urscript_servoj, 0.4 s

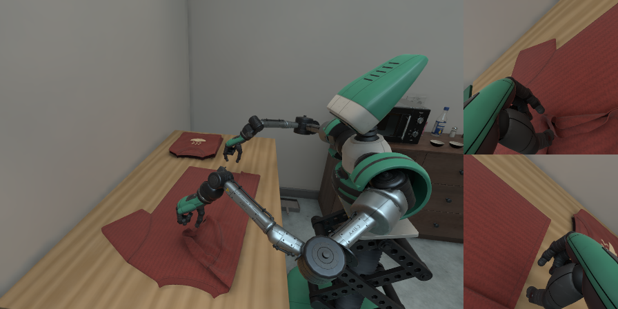R joints 79 66 -62 112 56 -75 50, 571 -265 885, -1 0 -100, 100 -7 -1, 22, tips 15 21 125, 15 72 125, 7 44 74, -10 40 66, -21 39 60. L joints 72 42 -49 92 47 -77 33, 652 210 866, 0 -1 -100, -100 6 0, 16, tips 15 -25 124, 15 -68 125, 6 -43 75, -10 -40 66, -21 -39 59. Torso joints 165. Base. Camera 457 855 1434, 9 -90 -42, -99 -12 4
servoj([1.3870, 1.1437, -1.0743, 1.9625, 0.9823, -1.3127, 0.8642]) # right
rq_move(198) # right
set_thumb([0.015, 0.021, 0.125]) # right
set_index([0.015, 0.072, 0.125]) # right
set_middle([0.007, 0.044, 0.074]) # right
set_ring([-0.010, 0.040, 0.066]) # right
set_little([-0.021, 0.039, 0.060]) # right
servoj([1.2512, 0.7413, -0.8477, 1.6010, 0.8229, -1.3409, 0.5736]) # left
rq_move(214) # left
set_thumb([0.015, -0.025, 0.124]) # left
set_index([0.015, -0.068, 0.125]) # left
set_middle([0.006, -0.043, 0.075]) # left
set_ring([-0.010, -0.040, 0.066]) # left
set_little([-0.021, -0.039, 0.059]) # left
set_torso([0.165])
set_base([0.000, 0.000, 0.0000])

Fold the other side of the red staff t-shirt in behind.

rq_move(197) # right
set_index([0.015, 0.073, 0.125]) # right
servoj([1.2535, 0.7635, -0.8333, 1.5448, 1.0055, -1.2495, 0.2511]) # left
rq_move(217) # left
set_thumb([0.015, -0.026, 0.124]) # left
set_index([0.015, -0.067, 0.125]) # left
set_little([-0.021, -0.040, 0.059]) # left
